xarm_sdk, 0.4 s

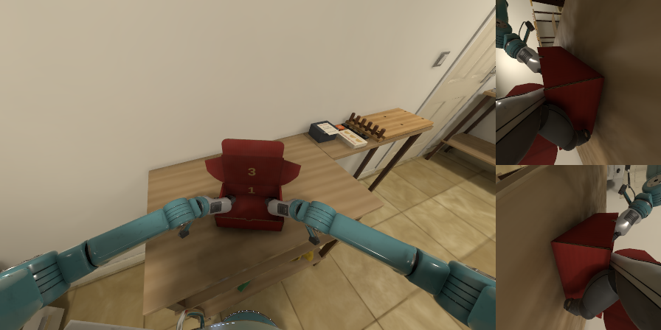R 501 -83 24, 72 -11 -68, 7 99 -10, 27, tips 15 23 124, 21 65 125, 4 65 125. L 499 138 29, 77 14 -62, -11 99 9, 16, tips 15 -31 123, 21 -62 125, 5 -63 125. Base. Camera 127 7 582, 72 6 -69, 8 -100 0
right.set_servo_cartesian([501.4, -83.3, 24.2, -172.0, 46.6, -178.0])
right.set_gripper_position(237)
right.move_thumb(15.1, 23.0, 124.0)
right.move_index(21.3, 64.9, 124.9)
right.move_middle(3.7, 64.7, 125.3)
left.set_servo_cartesian([498.8, 138.5, 29.1, 172.0, 50.9, -180.0])
left.set_gripper_position(146)
left.move_thumb(15.1, -31.0, 123.4)
left.move_index(21.4, -62.1, 125.1)
left.move_middle(4.6, -62.7, 124.5)
base.move(0.0, 0.0, 0.0)

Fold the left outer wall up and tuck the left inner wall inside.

right.set_servo_cartesian([498.1, -82.5, 43.6, -171.8, 46.5, -178.0])
right.set_gripper_position(275)
right.move_thumb(15.2, 20.3, 124.4)
right.move_index(21.4, 65.1, 125.3)
right.move_middle(3.7, 66.5, 125.5)
left.set_servo_cartesian([495.6, 137.2, 50.3, 171.9, 51.5, -180.0])
left.set_gripper_position(152)
left.move_thumb(15.2, -30.7, 123.5)
left.move_index(21.4, -62.3, 125.1)
left.move_middle(4.6, -63.6, 124.5)
base.move(0.0, -0.1, 0.0)
